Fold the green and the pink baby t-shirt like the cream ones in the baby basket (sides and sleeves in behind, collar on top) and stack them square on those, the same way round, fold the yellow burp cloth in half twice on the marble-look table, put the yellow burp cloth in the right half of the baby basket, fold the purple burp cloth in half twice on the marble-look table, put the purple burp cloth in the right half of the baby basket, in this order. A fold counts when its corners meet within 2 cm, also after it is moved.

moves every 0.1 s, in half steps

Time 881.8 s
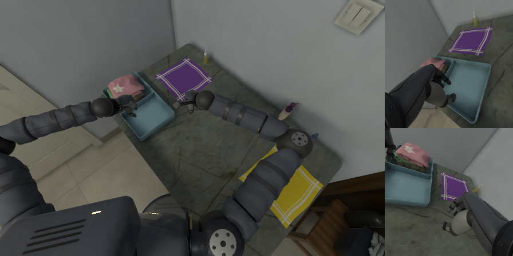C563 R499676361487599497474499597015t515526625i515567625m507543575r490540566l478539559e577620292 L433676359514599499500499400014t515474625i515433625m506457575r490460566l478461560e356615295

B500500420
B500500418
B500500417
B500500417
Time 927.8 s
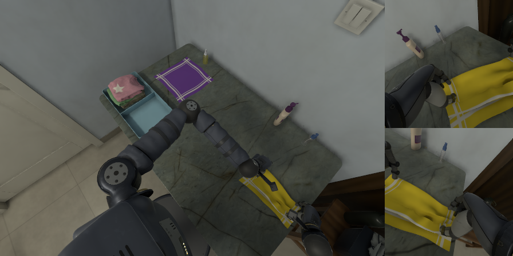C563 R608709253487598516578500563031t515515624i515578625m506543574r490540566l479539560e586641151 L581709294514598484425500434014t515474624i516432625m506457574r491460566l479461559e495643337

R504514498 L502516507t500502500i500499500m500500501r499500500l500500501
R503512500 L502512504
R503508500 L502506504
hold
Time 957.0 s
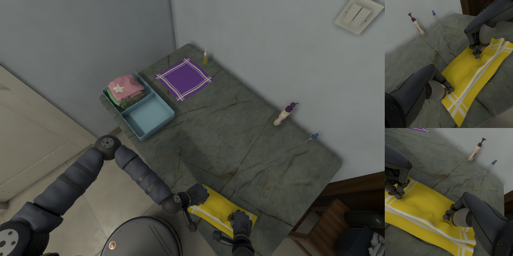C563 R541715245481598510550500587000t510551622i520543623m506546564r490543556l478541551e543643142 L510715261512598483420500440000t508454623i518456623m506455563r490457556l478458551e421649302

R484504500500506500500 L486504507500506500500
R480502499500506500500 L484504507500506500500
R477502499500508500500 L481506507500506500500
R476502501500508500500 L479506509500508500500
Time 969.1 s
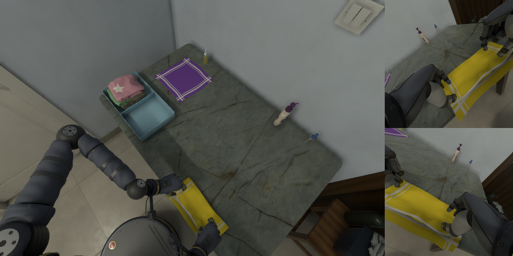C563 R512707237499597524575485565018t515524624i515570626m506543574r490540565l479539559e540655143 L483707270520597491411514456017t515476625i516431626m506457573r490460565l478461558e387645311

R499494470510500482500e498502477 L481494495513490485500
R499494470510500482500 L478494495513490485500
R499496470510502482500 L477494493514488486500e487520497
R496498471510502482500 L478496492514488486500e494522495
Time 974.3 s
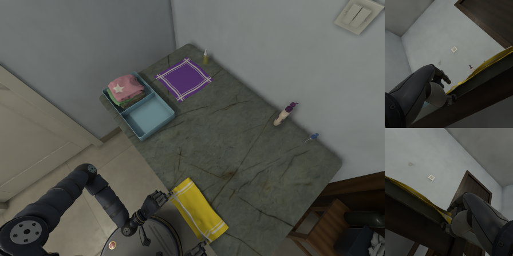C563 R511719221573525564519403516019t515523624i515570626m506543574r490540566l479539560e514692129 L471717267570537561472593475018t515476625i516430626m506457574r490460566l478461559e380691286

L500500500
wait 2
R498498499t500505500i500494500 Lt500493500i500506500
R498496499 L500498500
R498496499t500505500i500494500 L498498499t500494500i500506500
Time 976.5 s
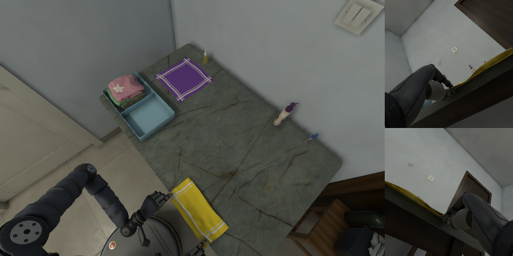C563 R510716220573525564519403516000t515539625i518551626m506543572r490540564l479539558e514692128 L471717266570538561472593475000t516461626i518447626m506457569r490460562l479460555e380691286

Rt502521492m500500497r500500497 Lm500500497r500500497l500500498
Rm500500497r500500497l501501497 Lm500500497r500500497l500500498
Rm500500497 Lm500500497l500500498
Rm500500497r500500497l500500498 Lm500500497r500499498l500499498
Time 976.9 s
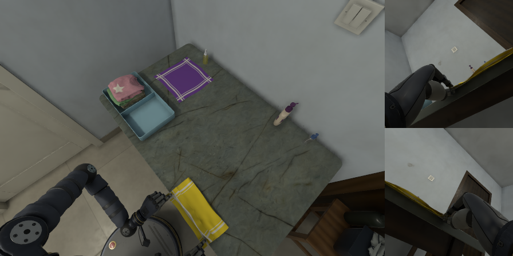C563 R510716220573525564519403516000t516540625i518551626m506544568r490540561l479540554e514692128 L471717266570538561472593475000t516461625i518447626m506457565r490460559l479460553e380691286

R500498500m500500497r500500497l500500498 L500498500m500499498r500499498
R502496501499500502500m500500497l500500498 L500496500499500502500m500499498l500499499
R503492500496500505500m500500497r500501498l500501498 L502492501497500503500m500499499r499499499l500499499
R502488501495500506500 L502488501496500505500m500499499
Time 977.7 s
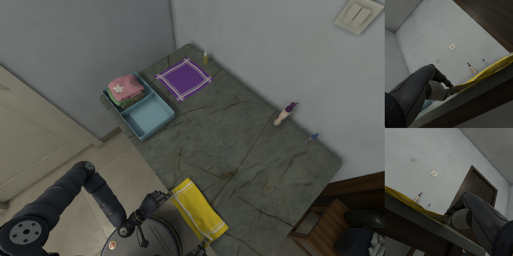C563 R511712221570536562527407523000t515540625i518551626m506545563r490541557l478541551e517689126 L471712267567545559466589471000t516461625i518447626m506455563r490457556l478458551e378688288

R503482503492500509500r500502499 L502482504495500506500e502488513
R503484503494500508500 L503484503495500506500
R502488501495500506500 L502488501
R502490501496500505500 L502490501497500503500
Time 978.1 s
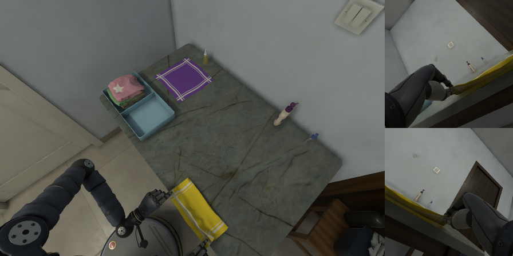C563 R512709221568543560532410528000t515540625i518551626m506545563r490543556l478541551e519687125 L472709267566549557463587468000t516461625i518447626m506455563r490457556l478458551e379686290

L502494501
hold
hold
hold
R503494503497500503500 L503494503499500502500
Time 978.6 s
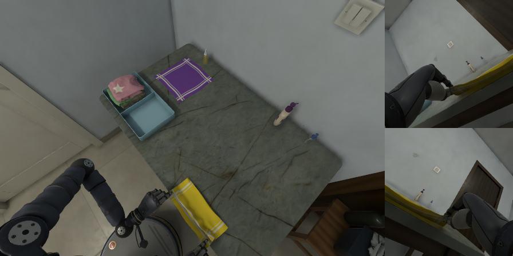C563 R512708221568544559533410529000t515540625i518551626m506545563r490543556l478541551e519687124 L472708267565550557462586467000t516461625i518447626m506455563r490457556l478458551e378686290

R506488505496500505500 L506488505497500503500
R511482509495500506500e515484504 L511482509496500505500
R514476512492500509500 L512476513494500508500
R520470514489500509500 L517470517492500509500
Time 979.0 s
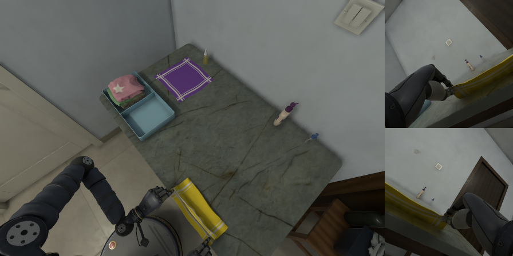C563 R515704224565551557538414533000t515540625i518551626m506545563r490543556l478541551e521684125 L474704270563556555458583464000t516461625i518447626m506455563r490457556l478458551e379684292

R520466517488500511500 L519466518491500508500
R520462517490500512500 L520464517491500508500
R520462517490500512500 L520462517492500509500
R521462515488500514500 L517462517492500509500e519476518
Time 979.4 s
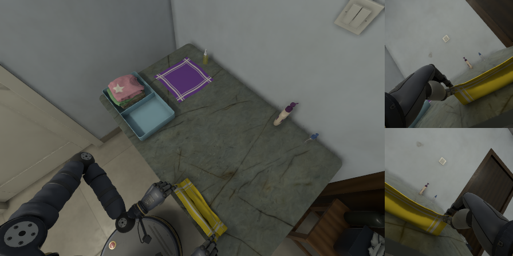C563 R519696227560561552546421540000t515540625i518552626m506545563r490543556l478541551e525679126 L479696273559563551453578458000t516461625i518447626m506455563r490457556l478458551e381680295

R520462517488500514500 L517462517491500511500
R518462515490500512500 L519462518491500511500
R518460515490500512500e523472519 L518462515492500509500
R518460515491500511500 L518460515492498509500t501479492
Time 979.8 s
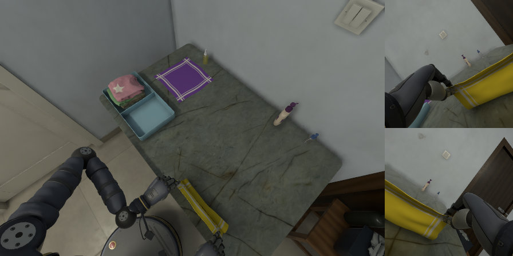C563 R523688231553571547553429547000t515541625i518552626m506545563r490543556l478541551e530674129 L482688277553571547447571453000t516461625i518447626m506455563r490457556l478458551e385675299

R518460515492500509500 L518460515492500509500
R518460515492500509500 L518460515492500509500
R518458515492500509500 L518458515492500509500
R517458517492500509500 L518458515492500509500e524468515
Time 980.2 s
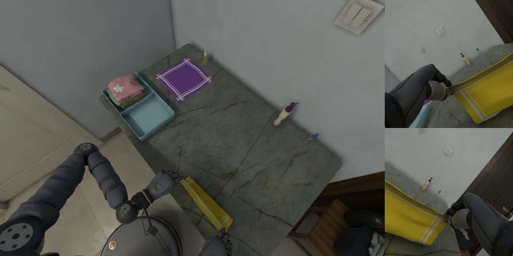C563 R527679234548577542558436551000t515541625i518552626m506545563r490543556l478541551e534669133 L486679280548577542442564449000t516461625i518447626m506455563r490457556l478458551e389670302

R517458517491500511500 L517458514492500509500
R517458514491500511500 L517458514492500509500
R517456514492500509500 L517458514492500509500
R515456513491500508500e518468523 L514456514492500509500
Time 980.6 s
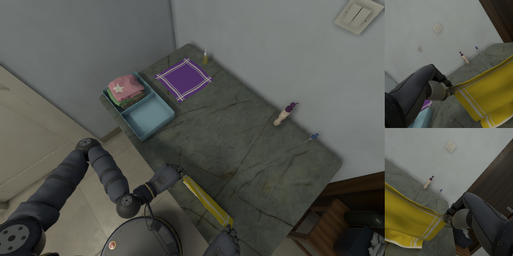C563 R531670237542583537562444555000t515541625i518552626m506545563r490543556l478541551e537663138 L490670283542583537438556446000t516461625i518447626m506455563r490457556l478458551e395663305

R514456512491500508500e516466524 L514456514492500509500
R514456512492500509500e513468522 L514456512491500508500
R512456510494502508500 L512454510491500508500
R511454509494500508500 L511454509494500508500
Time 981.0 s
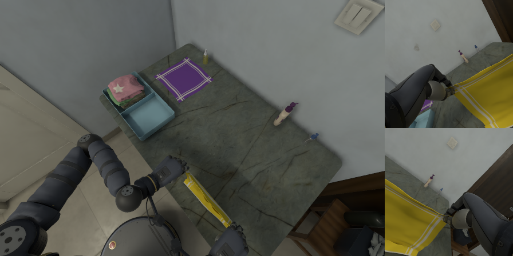C563 R533661239537588531566452558000t515541625i518552626m506545563r490543556l478541551e540656143 L493660286537588531434548442000t516461625i518446626m506455563r490457556l478458551e400657307

R509454508494500508500 L509456508494500508500
R509456508494500508500 L509456508494500508500e520466507
R509456508494500508500 L508454509494500508500
R509454508494500508500 L508452506494500508500
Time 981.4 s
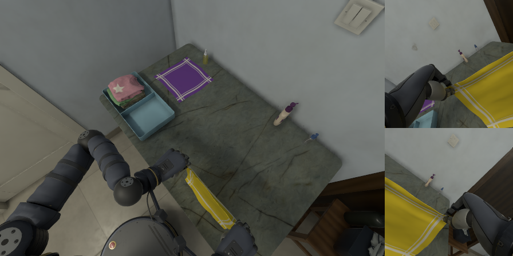C563 R535651241531591527568459560000t515541625i518552626m506545563r490543556l478541551e542650148 L494651288531591527432541440000t516461625i518446626m506455563r490457556l478458551e405650308

R508454506494500508500 L508456506494500508500
R506458505495500506500 L508460506495500506500
R505464504495500506500 L505464504496500505500
R503472503 L503472503497500503500
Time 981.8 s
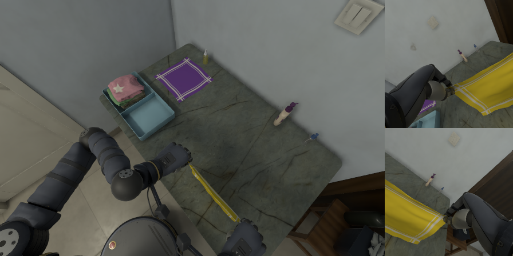C563 R536642242526594523570465562000t515541625i518552626m506545563r490543556l478541551e542644153 L496642288527593523430536438000t516461625i518446626m506455563r490457556l478458551e410644308

R502482501497500503500e502482507 L503480503497500503500
R502492501
hold
hold
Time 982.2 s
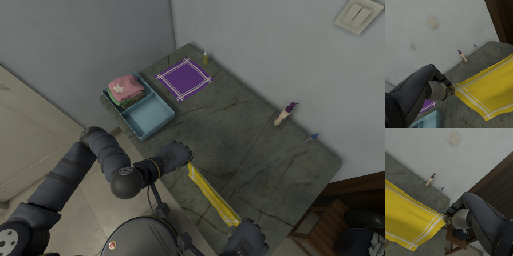C563 R536641242525594522571466562000t515541625i518552626m506545563r490543556l478541551e543642154 L496640289526594522429534438000t516461625i518446626m506455563r490457556l478458551e411643308

hold
hold
hold
hold
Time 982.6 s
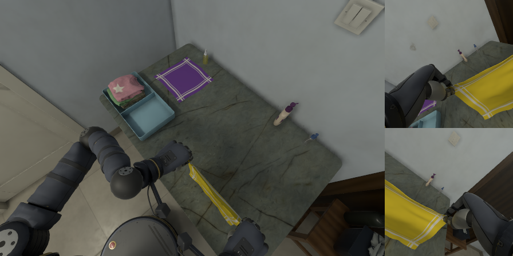C563 R536641242525594522571466562000t515541625i518552626m506545563r490543556l478541551e543642154 L496641289526594522429534438000t516461625i518446626m506455563r490457556l478458551e411643308

hold
hold
R500498500
hold
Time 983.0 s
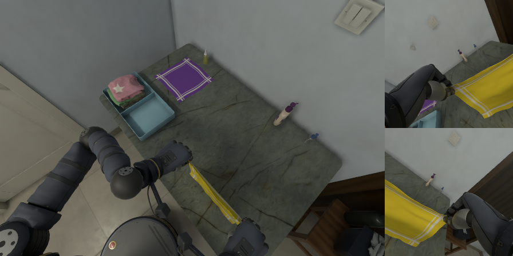C563 R536641242525594522571466562000t515541625i518552626m506545563r490543556l478541551e543642154 L496641289526594522429534438000t516461625i518446626m506455563r490457556l478458551e411643308

hold
hold
hold
hold
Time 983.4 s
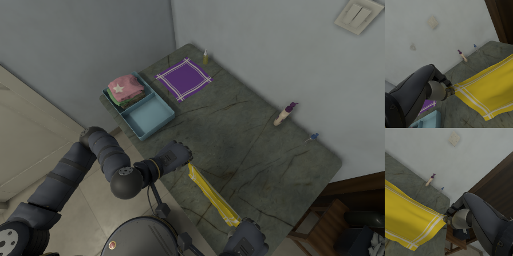C563 R536640242525594522571466562000t515541625i518552626m506545563r490543556l478541551e543642154 L496641289526594522429534438000t516461625i518446626m506455563r490457556l478458551e411643308

hold
hold
hold
hold
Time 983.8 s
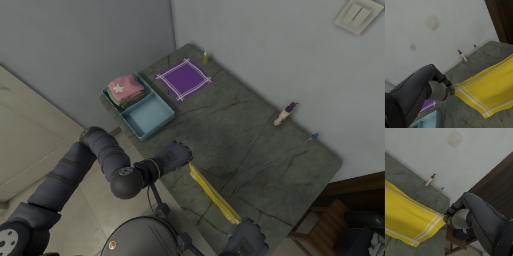C563 R536640242525594522571466562000t515541625i518552626m506545563r490543556l478541551e543642154 L496641289526594522429534438000t516461625i518446626m506455563r490457556l478458551e411643308

hold
R500504500 L500504500
R502510501 L502508501
R503516503 L503514503499500502500
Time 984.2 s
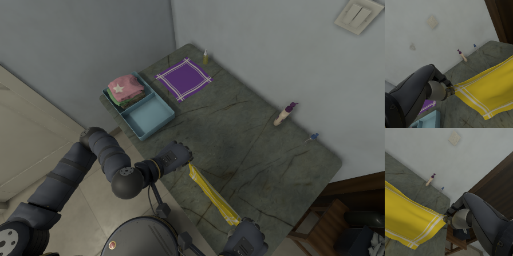C563 R537642242525594522571466562000t515541625i518552626m506545563r490543556l478541551e543642154 L496642289526594522429534438000t516461625i518446626m506455563r490457556l478458551e411643308

R505518504499502502500 L503518505
R508522506 L506522508499500502500
R508524509 L509524508499500502500
R511522509499500502500 L511524509499500502500
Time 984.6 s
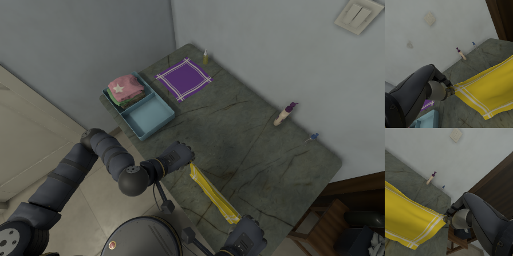C563 R538647244525594521571467562000t515541625i518552626m506545563r490543556l478541551e542645154 L498647290525595521429532438000t516461625i518446626m506455563r490457556l478458551e410646307

R512520510 L512522510499500502500
R514520512499500502500 L514520512499500502500
R515520513497500503500 L515520513499500502500e501500498
R517520514 L517518514499500502500
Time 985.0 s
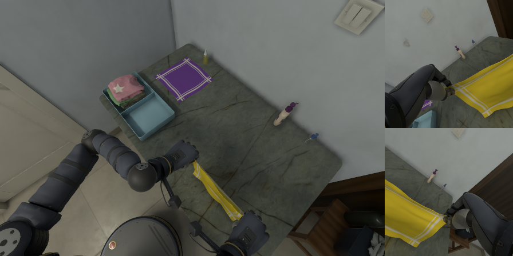C563 R542651247523595520572470562000t515541625i518552626m506545563r490543556l478541551e542647154 L501652293523595520428531437000t516461625i518446626m506455563r490457556l478458551e410647307

R516520516499500502500 L516518516499500502500
R517518514499500502500 L515520513497500503500
R517518514499500502500 L515518513
R515518513499500502500 L515518513499500502500
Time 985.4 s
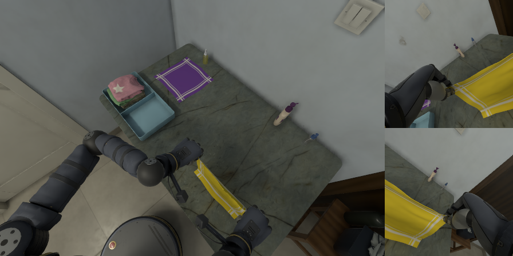C563 R545656250522596519572471563000t515541625i518552626m506545563r490543556l478541551e541649155 L504656296521596519428529437000t516461625i518446626m506455563r490457556l478458551e410649307

R515520513499500502500 L515520513499500502500
R515520513497500503500 L515520513499500502500
R514520514 L514520514499500502500
R514520514499500502500 L514518514497500503500
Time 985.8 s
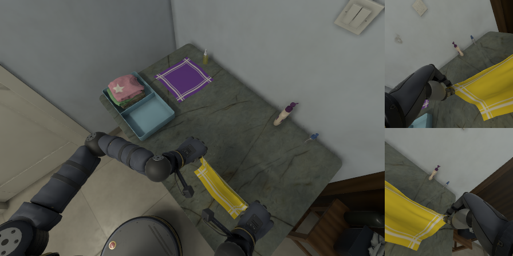C563 R548660253520596517573474563000t515541625i518552626m506545563r490543556l478541551e541651156 L508660299520596518427526437000t516461625i518446626m506455563r490457556l478458551e411651306

R514518512499500502500 L515518513
R515518513499500502500 L515520513499500502500
R515520513497500503500e499500504 L515520513499500502500
R515520513 L515520513499500502500
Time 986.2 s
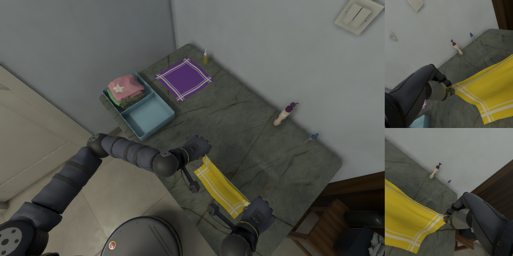C563 R552665256518597516573476564000t515541625i518552626m506545563r490543556l478541551e540651157 L511665302518597516427524436000t516461625i518446626m506455563r490457556l478458551e413652305

R515518513499500502500 L515520513499500502500
R515520513499500502500 L515520513497500503500
R515520513499500502500 L515518513
R515520513499500502500 L515518513
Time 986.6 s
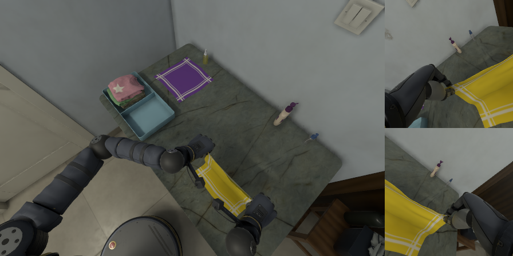C563 R555669259517597514573478564000t515541625i518552626m506545563r490543556l478541551e540653159 L515669305516598515426522436000t516461625i518446626m506455563r490457556l478458551e414653304

R515518513499500502500 L515520513499500502500
R515518513499500502500 L514520514
R515520513499500502500 L514518514499500502500
R517520514499502502500 L517518514
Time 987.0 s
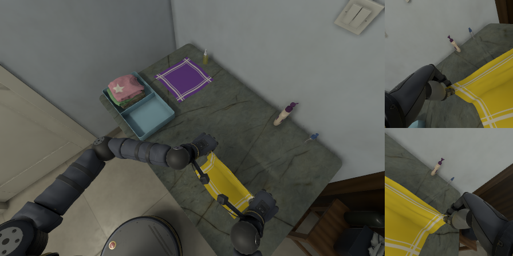C563 R559674262516598513574480564000t515541625i518552626m506545563r490543556l478541551e539654161 L518674308515598514426520436000t516461625i518446626m506455563r490457556l478458551e416654303

R517520514 L515520513497500500500
R514520514499500502500 L515522513
R512520513 L514520512499500502500
R512520510499500502500 L512520510
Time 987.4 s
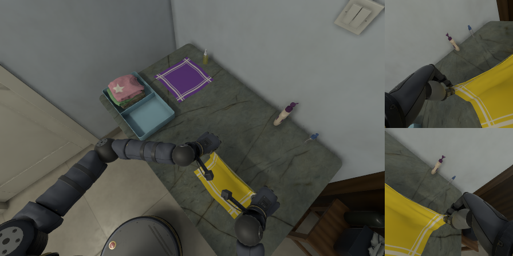C563 R562678265515598512574481564000t515541625i518552626m506545563r490543556l478541551e538655164 L521678311514598512426519435000t516461625i518446626m506455563r490457556l478458551e418656302

R511522509499500502500 L512522510499500502500
R509524508 L511524509
R509524508 L509524508501500498500
R508522506503500497500 L506522505503500497500e497504500
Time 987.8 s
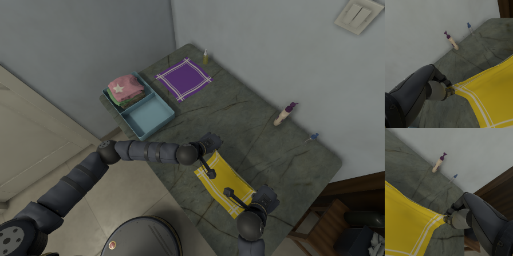C563 R564684267514598512574481564000t515541625i518552626m506545563r490543556l478541551e537657165 L524684313514598512426519436000t516461625i518446626m506455563r490457556l478458551e420658300

R505518504 L505518504503500497500
R503514503503500497500 L502514504
R502510501 L500512503501498498500
R500506500
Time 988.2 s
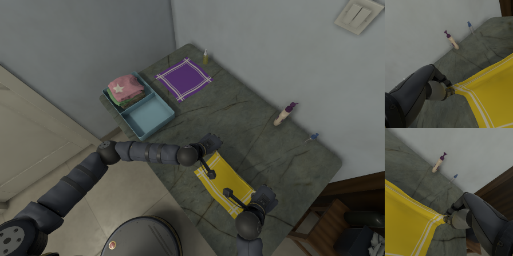C563 R565687267516598513574479564000t515541625i518552626m506545563r490543556l478541551e536659165 L524687314515598514427521435000t516461625i518446626m506455563r490457556l478458551e419658300

hold
hold
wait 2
R500500497 L498500496
R497502495501500498500 L497502495501502498500
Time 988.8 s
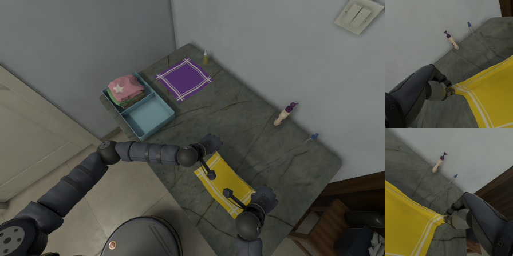C563 R565687267516598514574479564000t515541625i518552626m506545563r490543556l478541551e536659165 L524687313516598514427521435000t516461625i518446626m506455563r490457556l478458551e419659300

R493506489504500498500e504502483 L494506492503502497500
R490508487505500497500 L489506488504500495500
R490508484504500495500 L489508485504500495500
R489510483504500495500 L487510484504500495500
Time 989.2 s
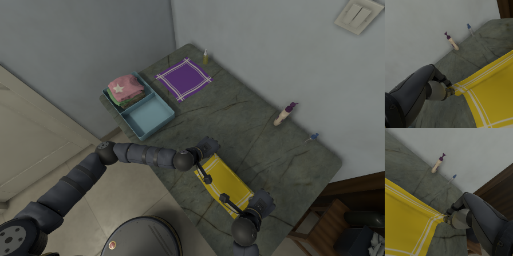C563 R563689264519597517573475563000t515541625i518552626m506545563r490543556l478541551e537661160 L522689311519597516427525436000t516461625i518446626m506455563r490457556l478458551e416661301

R489512483504500495500 L486512486505500494500
R487512484504500495500 L485512487505500494500
R486512486505500494500 L486512486505500497500
R488512487505500494500 L488512487505500497500
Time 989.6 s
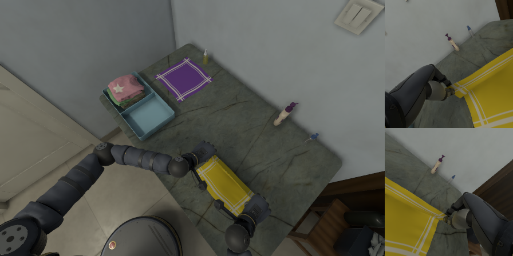C563 R560691261523595520572469562000t515541625i518552626m506545563r490543556l478541551e536664156 L519691308523595520428531438000t516461625i518446626m506455563r490457556l478458551e412664301

R488514487504500495500 L486514488505500494500
R485512487504500495500 L483514489505500494500
R485514487505500494500 L485514487505500494500
R488514487505500494500 L486512488505500494500
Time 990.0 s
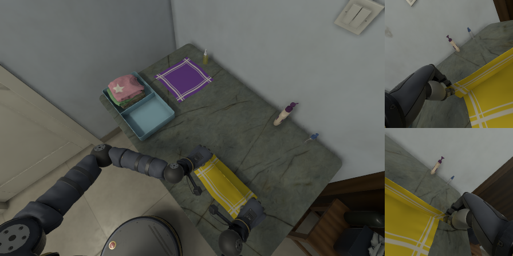C563 R557694258527593524570464561000t515541625i518552626m506545563r490543556l478541551e535667151 L516694305527593524430537439000t516461625i518447626m506455563r490457556l478458551e408668300

R488516487505500494500 L486514488505500494500
R486514488505500494500 L486514488505500494500
R486516488505500494500 L486516488504500495500
R486516488505500494500 L486516488505500494500
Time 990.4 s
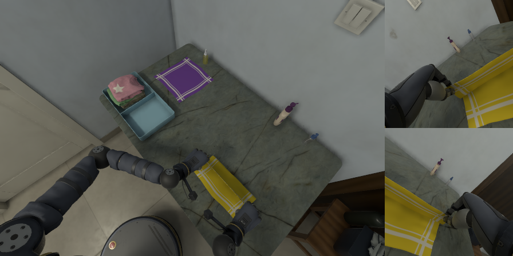C563 R554697256531591528568458560000t515541625i518552626m506545563r490543556l478541551e534670148 L513697303532591527431542440000t516461625i518447626m506455563r490457556l478458551e404671299

R488516487505500494500 L486518488505500494500e483508499
R488516490504500495500 L488516490504500495500
R489516491504500495500 L489516491504500495500
R488518490504500495500 L488518490504500495500
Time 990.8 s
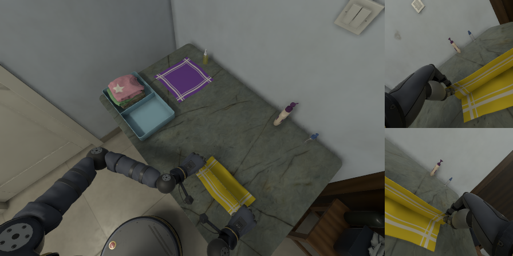C563 R552701253535589531567454558000t515541625i518552626m506545563r490543556l478541551e532673144 L511701300535588531433547442000t516461625i518447626m506455563r490457556l478458551e401673299

R488518490507500495500e494508485 L488518490504500495500
R491518489505500494500 L489518491504500495500
R491518489504500495500 L489518491505500494500
R489520491504500495500 L489518491505500494500
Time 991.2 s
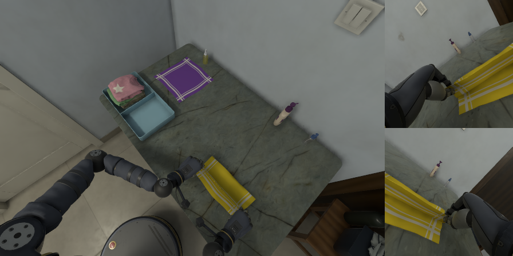C563 R550705251538586534565449556000t515541625i518552626m506545563r490543556l478541551e531676141 L509705298539586534435551444000t516461625i518447626m506455563r490457556l478458551e398677297

R491518492504500495500 L491518492505500497500
R491518492504500495500 L491518492505500497500
R491520492504500495500 L491520492504500495500
R491520492503500497500 L491520492
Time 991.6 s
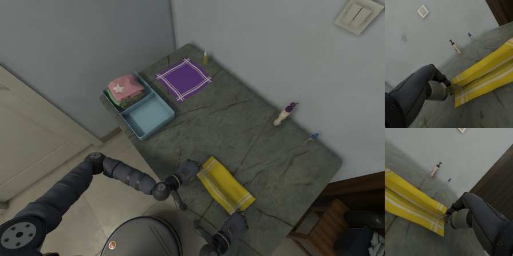C563 R548709250541584536563445555000t515541625i518552626m506545563r490543556l478541551e528679139 L507709297541584536437555445000t516461625i518447626m506455563r490457556l478458551e395680295

R492518494503500497500 L491518495503500497500
R494516495503500497500 L494516495503500497500
R495512496503500497500 L495512496503500497500
R497508497 L497508497
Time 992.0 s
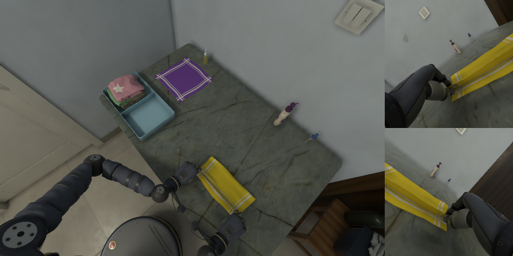C563 R547712249543582538562443554000t515541625i518551626m506545563r490543556l478541551e526681137 L505712296543582538438557446000t516461625i518447626m506455563r490457556l478458551e394682294

hold
hold
L500500500
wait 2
Rt501509496i500491496m500500503r500499502l500500501 Lt500489495i500511495m500501503r500501502l500501501
R500498500t500491499i498509500m500499506r500499504l501499503 L500498500t499507499i498493500m500501506r500501504l500501503
Rt500479500i497522500m500497509r500497507l501498507 L500496500t500519499i498479500m500502508r500502508l501502506
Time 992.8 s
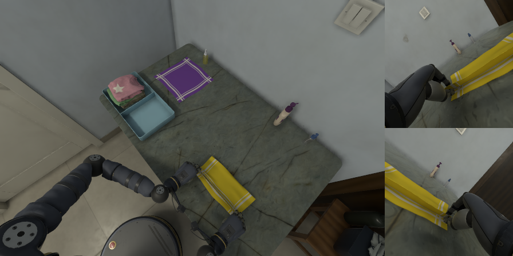C563 R546712249543582538562443554000t514539624i517553626m506544566r490542558l478541552e526681137 L505712296543582538438557446000t515461624i516446626m506456566r490458558l478459552e393682294

R501496498t501478500i498524499m500498506r500498507l500499504 Lt500522499i499477499m500500505r500501505
R498494499m500499504r500499505 L500496500t500516500i499484499l500501503
R497496497i500506500m500500502l500500502 L498496499m500500502r500500502l500500502
R497498497t500494500m500501503r500500502 L497496497t500506500i500499500m500500504
